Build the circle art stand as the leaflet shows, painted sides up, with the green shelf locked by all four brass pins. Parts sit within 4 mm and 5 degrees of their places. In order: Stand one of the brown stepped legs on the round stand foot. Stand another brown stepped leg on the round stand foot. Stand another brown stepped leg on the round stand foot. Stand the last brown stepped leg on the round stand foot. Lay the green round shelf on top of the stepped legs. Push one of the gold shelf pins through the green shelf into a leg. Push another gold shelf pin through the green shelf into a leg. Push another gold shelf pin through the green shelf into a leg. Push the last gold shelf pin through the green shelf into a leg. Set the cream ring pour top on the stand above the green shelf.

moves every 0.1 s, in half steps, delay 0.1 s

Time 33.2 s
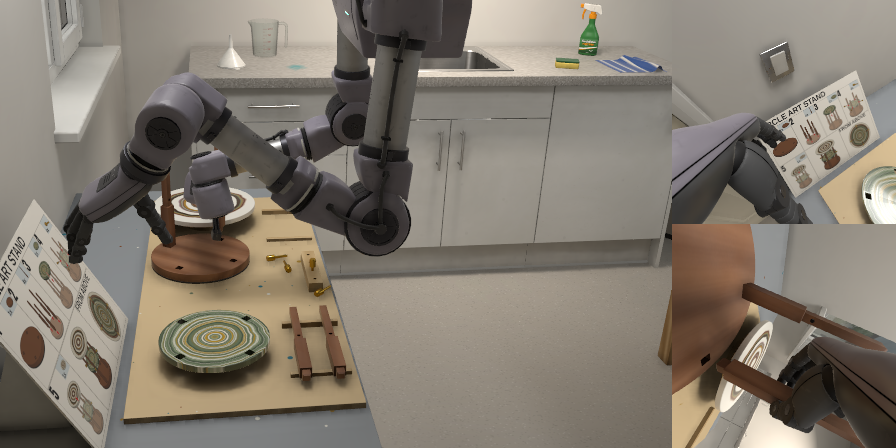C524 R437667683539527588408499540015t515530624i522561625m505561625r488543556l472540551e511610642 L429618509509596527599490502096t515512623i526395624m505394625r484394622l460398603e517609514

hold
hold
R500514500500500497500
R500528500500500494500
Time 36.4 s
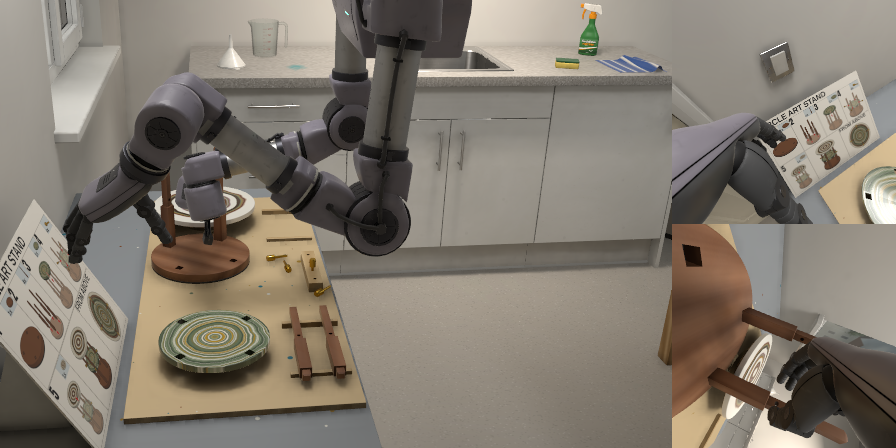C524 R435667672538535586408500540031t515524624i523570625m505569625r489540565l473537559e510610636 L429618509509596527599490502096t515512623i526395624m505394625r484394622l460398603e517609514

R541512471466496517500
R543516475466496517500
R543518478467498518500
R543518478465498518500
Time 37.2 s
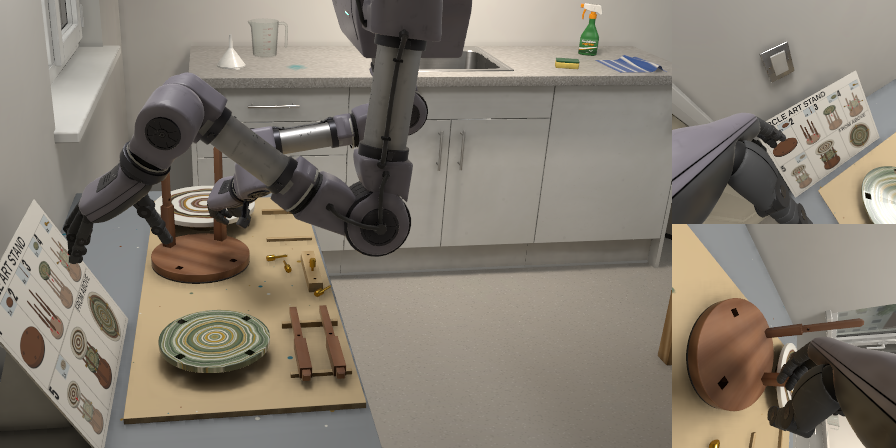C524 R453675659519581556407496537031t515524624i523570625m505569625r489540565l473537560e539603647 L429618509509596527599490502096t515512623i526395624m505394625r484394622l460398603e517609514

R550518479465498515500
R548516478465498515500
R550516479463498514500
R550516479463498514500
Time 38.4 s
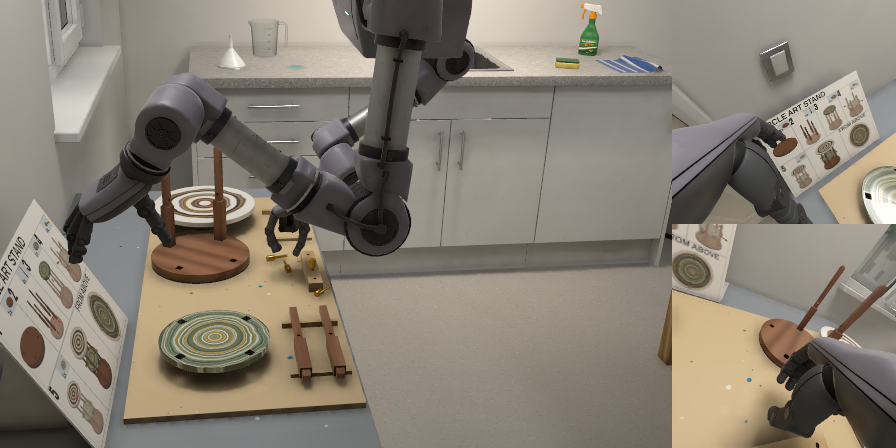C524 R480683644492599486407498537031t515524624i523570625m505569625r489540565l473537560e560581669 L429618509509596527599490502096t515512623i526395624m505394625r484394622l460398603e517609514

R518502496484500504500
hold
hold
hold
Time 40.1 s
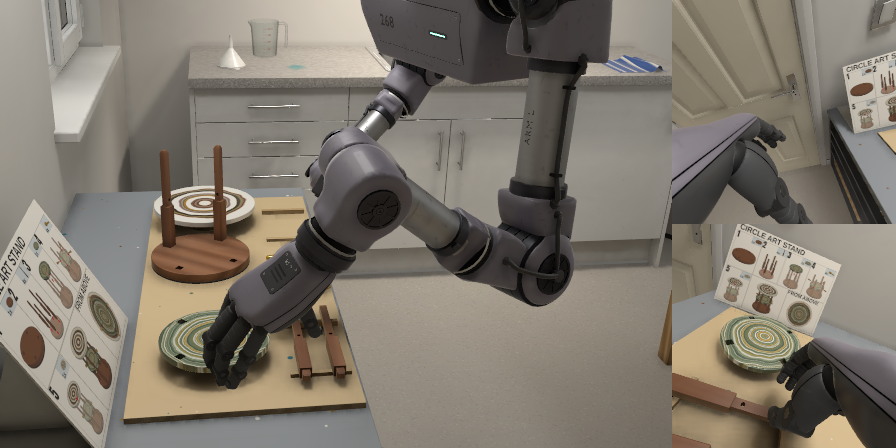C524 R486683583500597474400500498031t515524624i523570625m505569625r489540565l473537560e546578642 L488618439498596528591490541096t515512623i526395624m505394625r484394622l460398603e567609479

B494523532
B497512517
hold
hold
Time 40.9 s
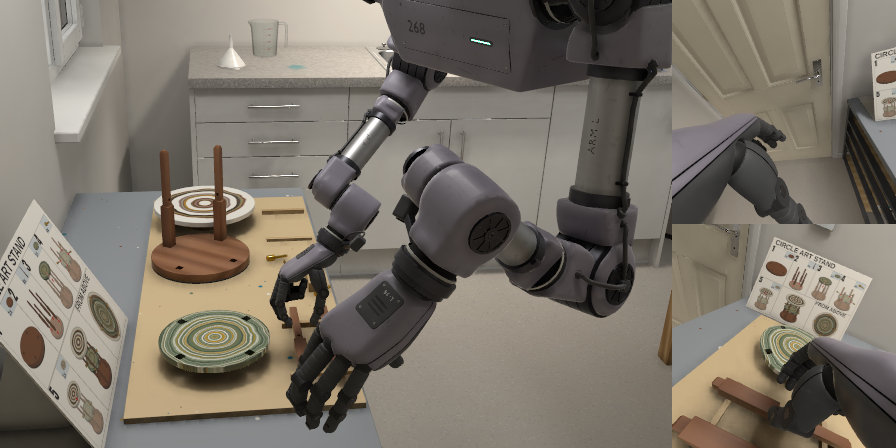C524 R490683570503597475401500487031t515524624i523570625m505569625r489540565l473537560e543578634 L507618427495596528586490550096t515512623i526395624m505394625r484394622l460398603e582609474

R500540486500496500500
R500550489
R500548494499498499500
R500542500
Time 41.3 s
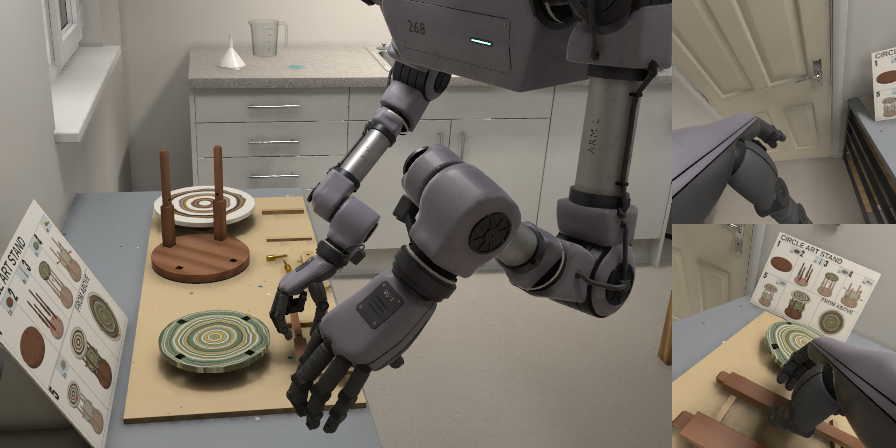C524 R490690568503597475401500486031t515524624i523570625m505569625r489540565l473537560e544583629 L507618427495596528586490550096t515512623i526395624m505394625r484394622l460398603e582609474

R500532500
R500518500
hold
hold
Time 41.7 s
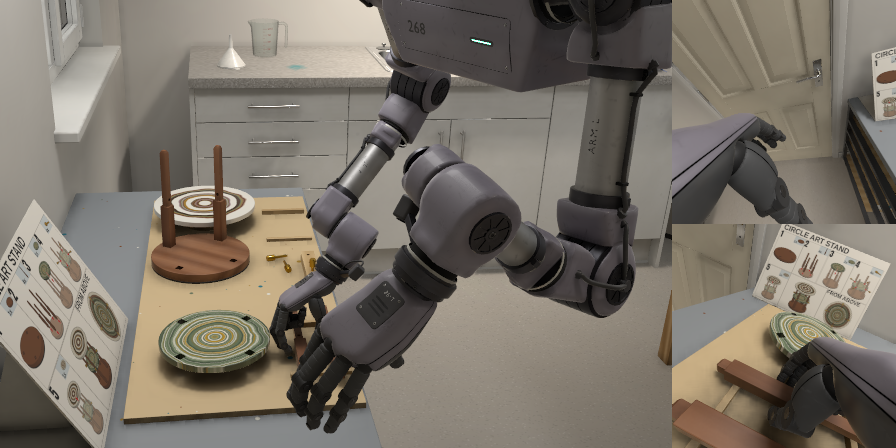C524 R490697567504596474401500485031t515524624i523570625m505569625r489540565l473537560e543587625 L507618427495596528586490550096t515512623i526395624m505394625r484394622l460398603e582609474

hold
Rt500503501i500498501m500496500
Rt500504501i500497501m500495500
Rt500505500i500496500m500495500
Rt500506500i499494500m500495500
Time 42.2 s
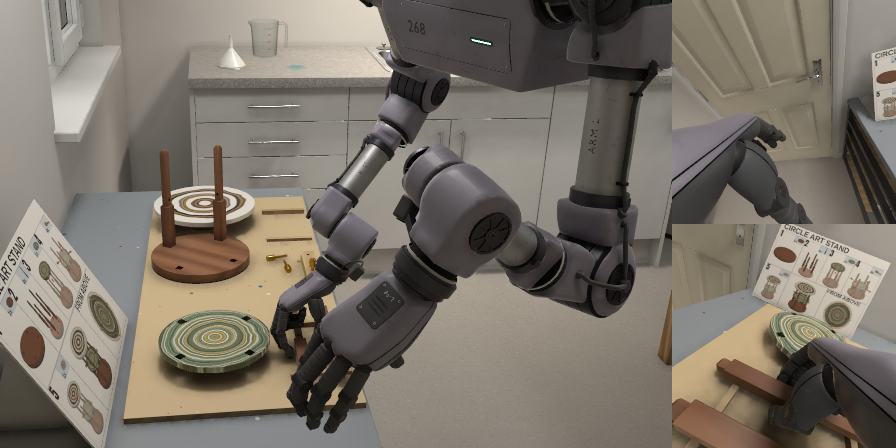C524 R490697568504596474401500485026t515526625i522568626m505566625r489540565l473537560e543587625 L507618427495596528586490550096t515512623i526395624m505394625r484394622l460398603e582609474

Rt500506500i499494500m500495500
Rt499500500i499495500m500499500
Rt500507498i500496499m500496498
Rt502521493i499491497m500490496r500500498l500500498
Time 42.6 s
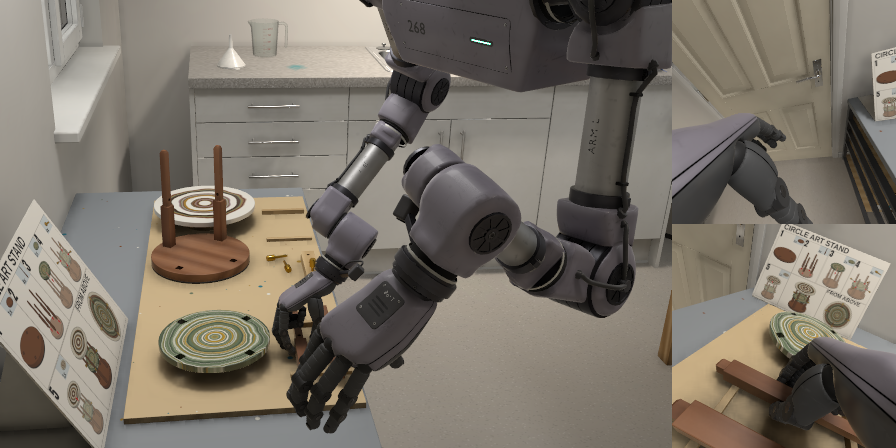C524 R490697568504596474401500485019t515528625i522563626m505563626r489540565l473537560e543587625 L507618427495596528586490550096t515512623i526395624m505394625r484394622l460398603e582609474

Rt504533486i499485494m500485493r500500497
Rt504536484i499483493m500483492l500500497
R500490500i499482493m500482491r500500497
R500474500r500500497l500500498
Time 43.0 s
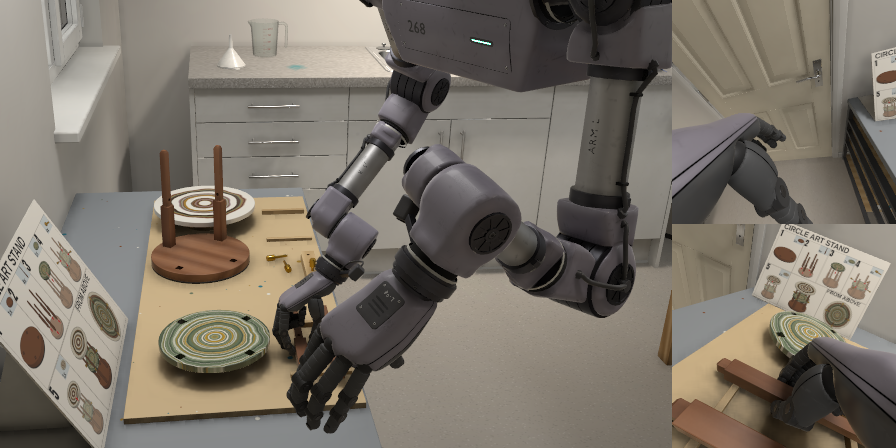C524 R490697568504596474401500485016t515531624i522562625m505562625r489540563l473537557e543587625 L507618427495596528586490550096t515512623i526395624m505394625r484394622l460398603e582609474

R501460501l500500498
R500450500503500500500t505534484r500501497l500500498
R500456500
R500476500r500501497l500501498
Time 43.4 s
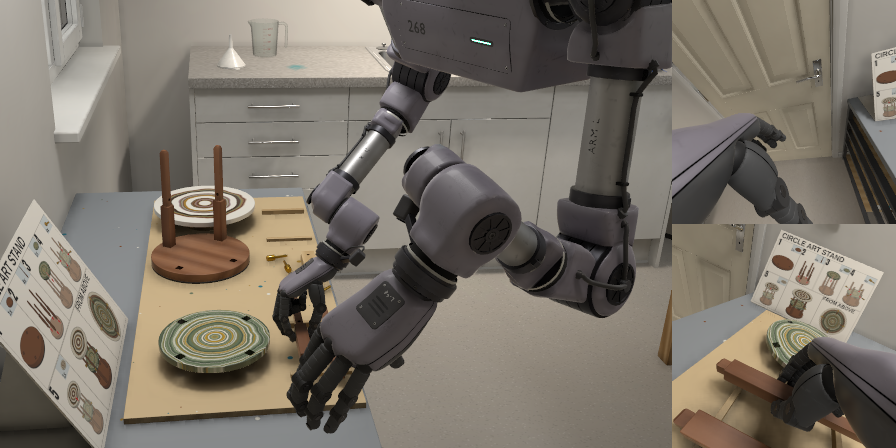C524 R490688568504597475401500485015t514532624i522562625m505562625r488541559l473537554e543583629 L507618427495596528586490550096t515512623i526395624m505394625r484394622l460398603e582609474

hold
R499500499
Rr500501499l500501498
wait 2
R499500501
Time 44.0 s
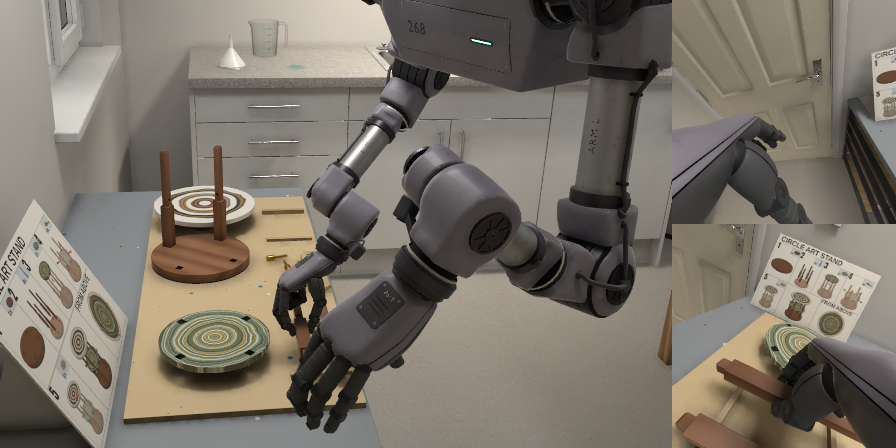C524 R490687568504597475401500485015t515532624i522562625m505562625r488543556l472539551e544581631 L507618427495596528586490550096t515512623i526395624m505394625r484394622l460398603e582609474

hold
R499500501
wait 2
R487480504501502501500
R472460514507504501500
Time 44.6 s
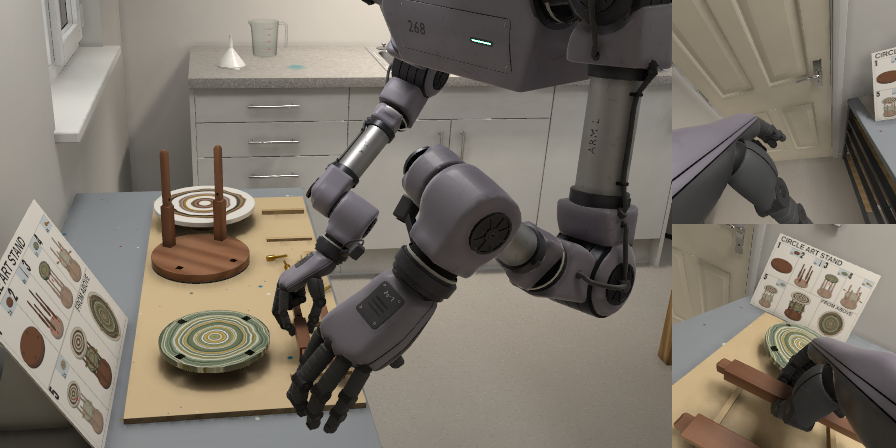C524 R490686568504597475401500485015t515532624i522562625m505562625r488543556l472539551e543580632 L507618427495596528586490550096t515512623i526395624m505394625r484394622l460398603e582609474

R449454534518508504500
R433460549527514504500
R426464556532516507500t506534485l500501500
R428470558534516509500
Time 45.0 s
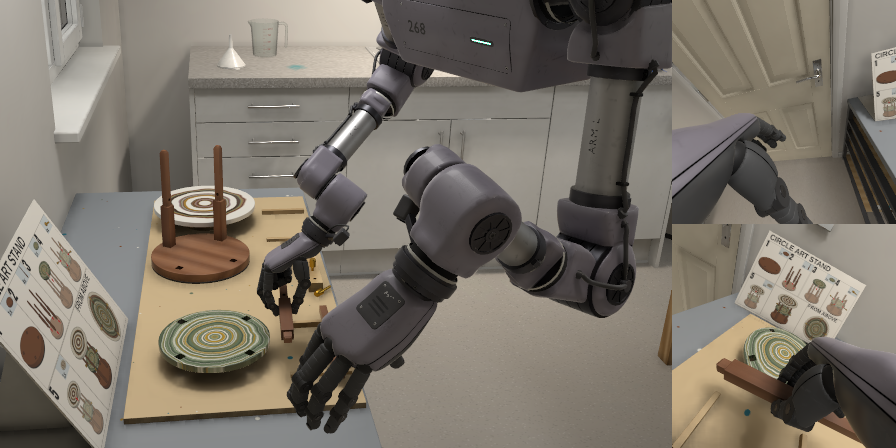C524 R480679575501599486400500491015t515532624i522562625m505562625r488543556l472539551e536577638 L508618427495596528586490550096t515512623i526395624m505394625r484394622l460398603e582609474

R430474558537516509500
R433476555535518507500
R437478553535516507500
R440480553537516506500
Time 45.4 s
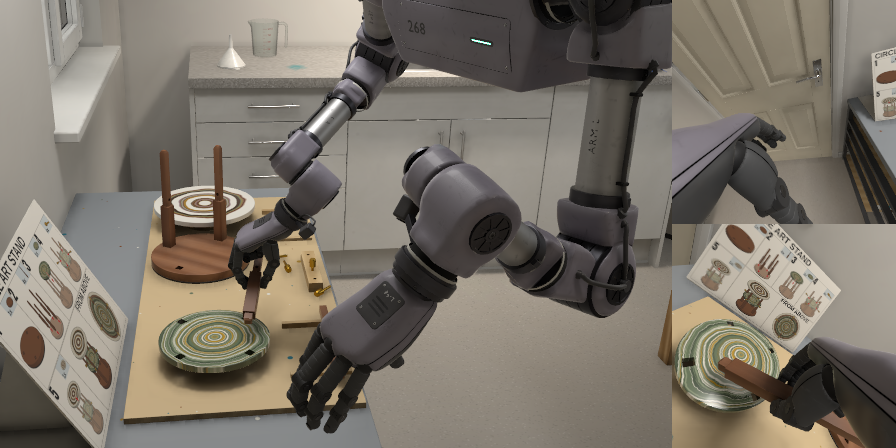C524 R464672589495599513400495504015t516531624i522562625m505562625r488543556l472540551e522577641 L507618427495596528586490550096t515512623i526395624m505394625r484394622l460398603e582609474

R443480553538516504500
R442480552538516504500
R443484553538514502500
R446490556538514499500
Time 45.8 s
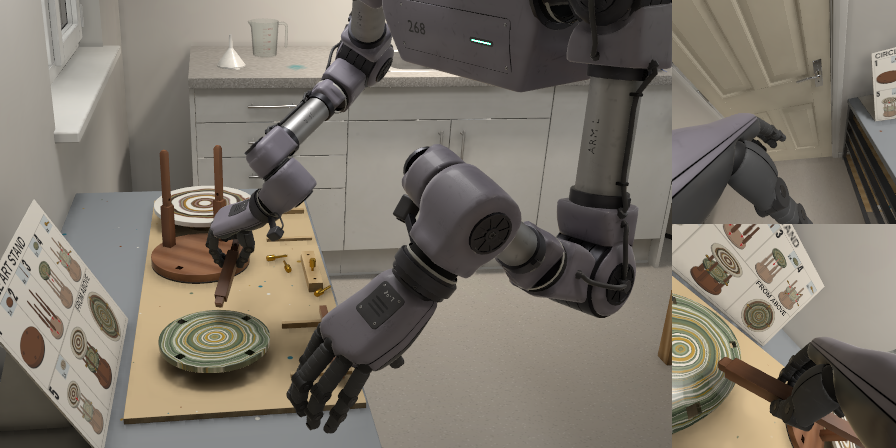C524 R454668599495593535401490511015t516531624i522562625m505562625r488543556l472540551e516579640 L507618427495596528586490550096t515512623i526395624m505394625r484394622l460398603e582609474

R449492556537514495500
R450496555535516493500
R447496555537514492500
R449498556537514489500
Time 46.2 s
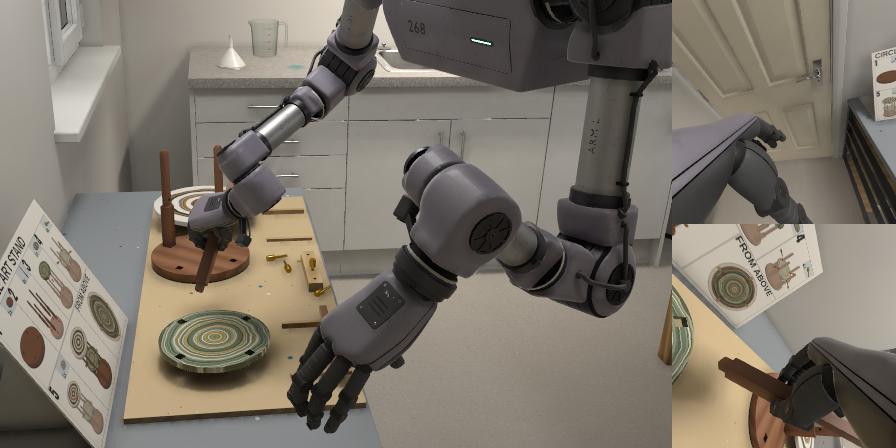C524 R443666612502581558402489519015t516531624i522562625m505562625r488543556l472540551e507583636 L507618427495596528586490550096t515512623i526395624m505394625r484394622l460398603e582609474

R452500556535514487500
R452500556534514486500
R450500555534514486500
R449500556535514485500
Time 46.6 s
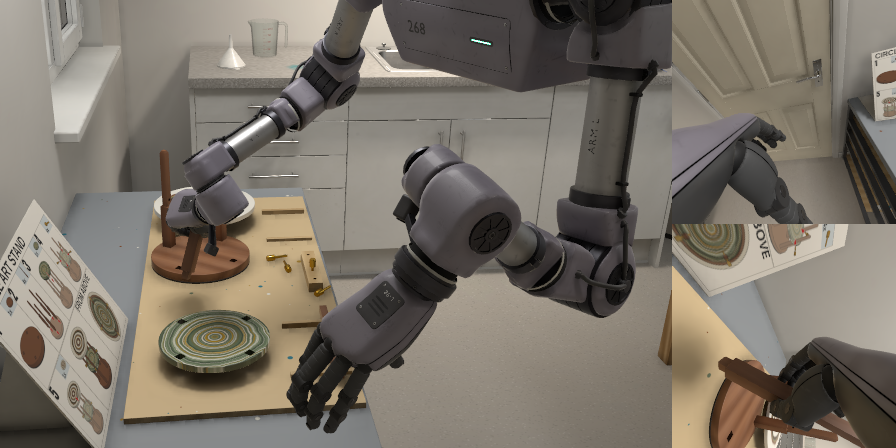C524 R433665626518561577404493528015t516531624i522562625m505562625r488543556l472540551e497589627 L508618427495596528586490550096t515512623i526395624m505394625r484394622l460398603e582609474

R454502556533512485500
R459502558531512483500
R463502554528512483500
R467506546526510486500
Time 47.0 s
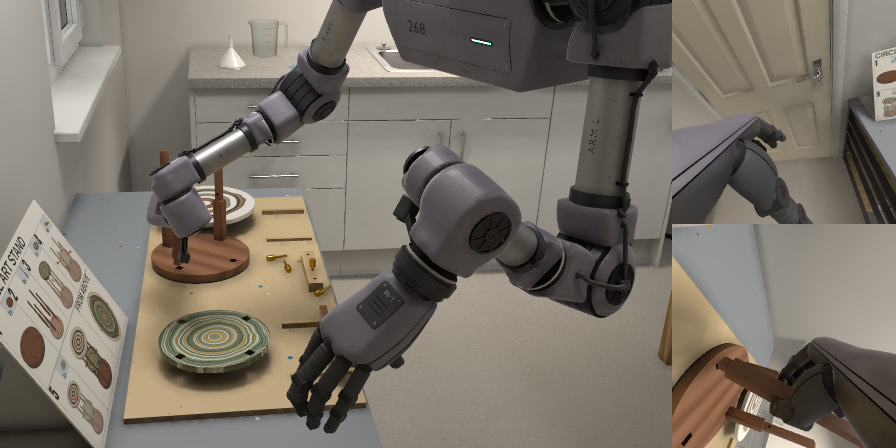C524 R425664637530542586406497535015t516531624i522562625m505562625r488543556l472540551e490592619 L507618427495596528586490550096t515512623i526395624m505394625r484394622l460398603e582609474

R480516531518504490500
R491526517510502493500
R497522506503500497500
hold
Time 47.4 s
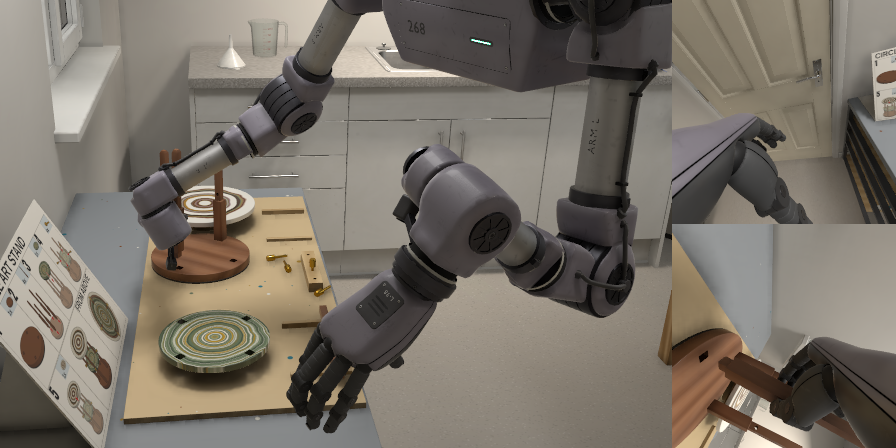C524 R421667644538527588408499540015t516531624i522562625m505562625r488543556l472540551e482595609 L507618427495596528586490550096t515512623i526395624m505394625r484394622l460398603e582609474

hold
Rt503534485m500483492
R500502500
R500514500500498497500
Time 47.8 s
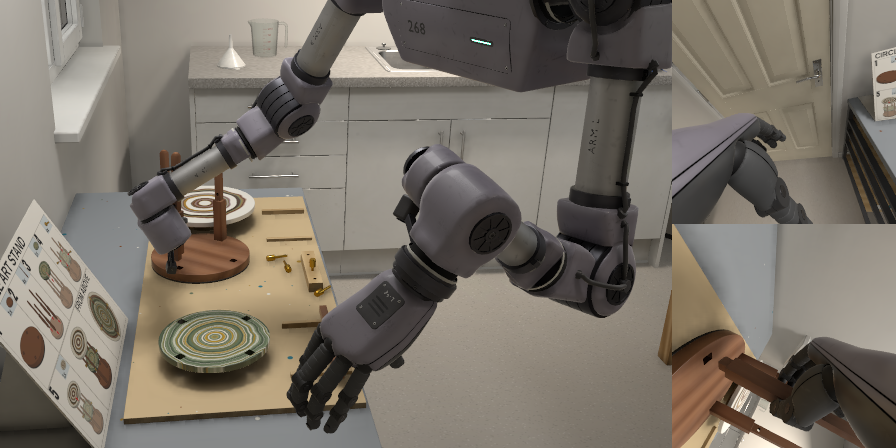C524 R421668644538527589408500539015t516531624i522562625m505562625r488543556l472540551e482596608 L507618427495596528586490550096t515512623i526395624m505394625r484394622l460398603e582609474

R501526499501498493500
R501526499501500493500
R499518499500500497500
R500512500
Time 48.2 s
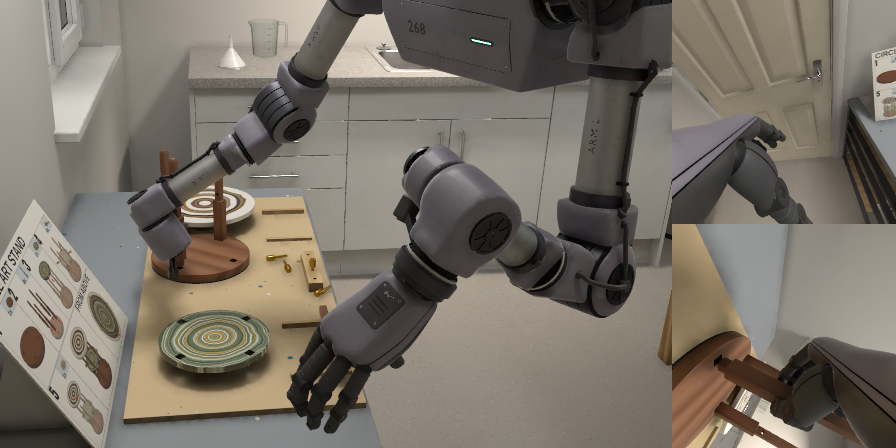C524 R421672644538525589408503539015t515531624i522562625m505562625r488543556l472540551e479597602 L507618426495596528586490550096t515512623i526395624m505394625r484394622l460398603e582609474

R500512500
R500512500
R499514499
R501514499
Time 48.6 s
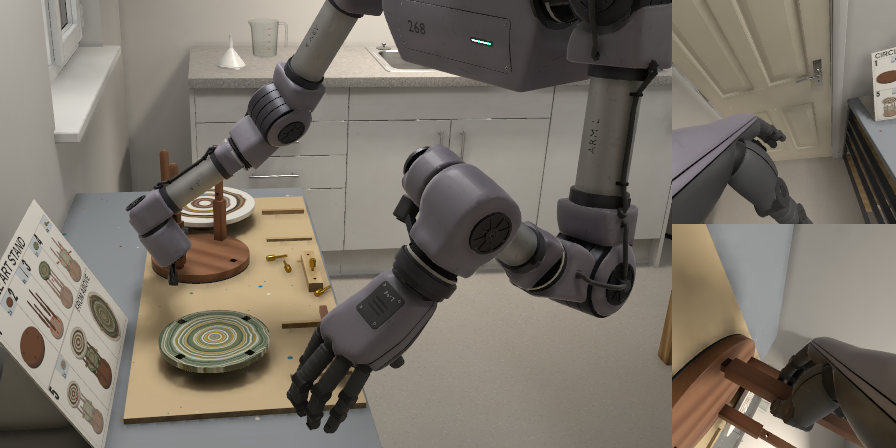C524 R420675644538525589408503539015t515532624i522562625m505562625r488543556l472540551e477597599 L507618427495596528586490550096t515512623i526395624m505394625r484394622l460398603e582609474

R501512499
R500506500
hold
hold
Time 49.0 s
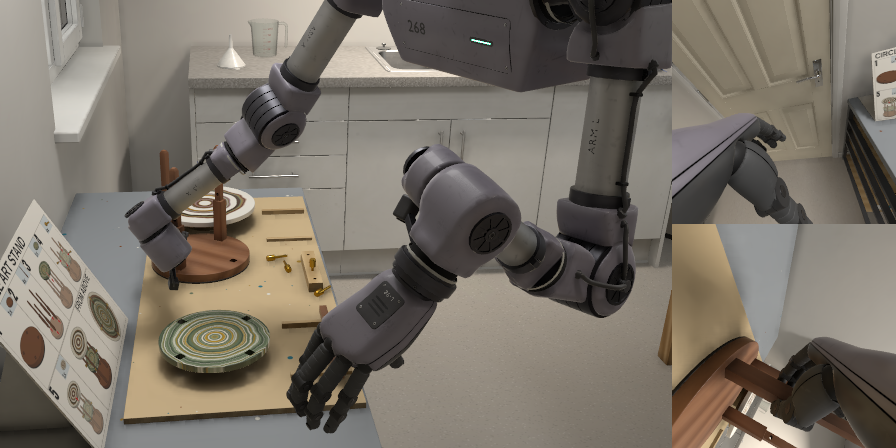C524 R421676644538525589408503539015t515531624i522562625m505562625r488543556l472540551e476597597 L507618427495596528586490550096t515512623i526395624m505394625r484394622l460398603e582609474

hold
Rt502518494i499490497m500491496
R501502499t501500500i500499500m500499500
Rt500499500i500501500m500501500
hold
Rt500501500i500501500m500501500
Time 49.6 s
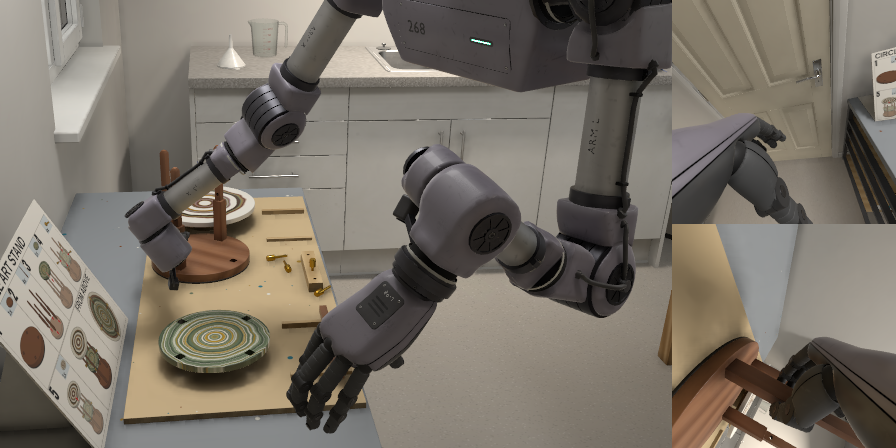C524 R421677644538525589408503539020t515529625i522564626m505564626r488543556l472540551e476597597 L507618427495596528586490550096t515512623i526395624m505394625r484394622l460398603e582609474

Rt500500499i500501500m500501500
Rt500496500i500505500m500505500
Rt501493499i501507499m500507499r500498505l500499504
Rt500495500i500505500m500505500r500499505
Rt500498500i500501500m500501500r500499505l500499505
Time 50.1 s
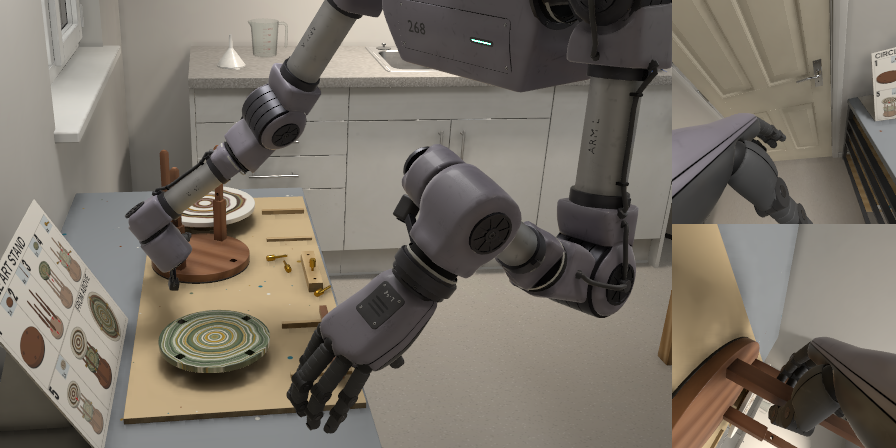C524 R421677644538525589408503539030t515524624i523570625m505569625r488541559l472539553e476597597 L507618427495596528586490550096t515512623i526395624m505394625r484394622l460398603e582609474

R493490490t500501500r500499505l500499504
R483474469t500501500r500499505l500499504
R483460449499498501500
R496454436493498504500
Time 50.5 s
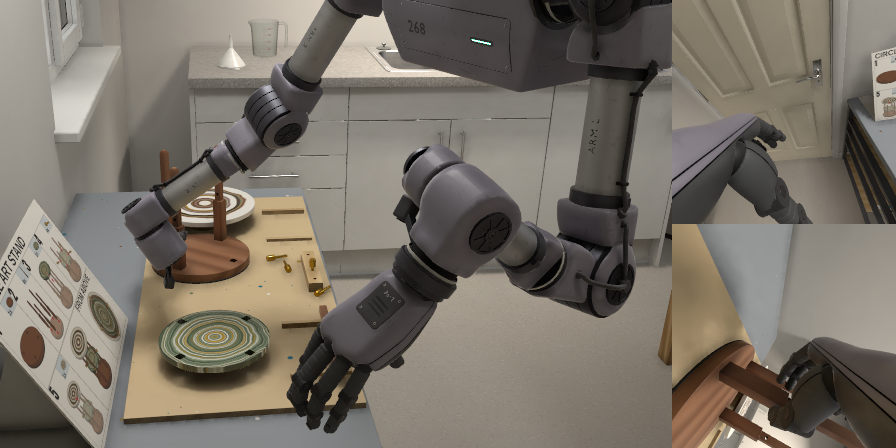C524 R418673640538525589408502539031t515524624i523570625m505569625r489540565l473538559e477597598 L507618427495596528586490550096t515512623i526395624m505394625r484394622l460398603e582609474

R523466432484494504500
R550488428475490506500
R571510430467486507500
R580520435466486508500
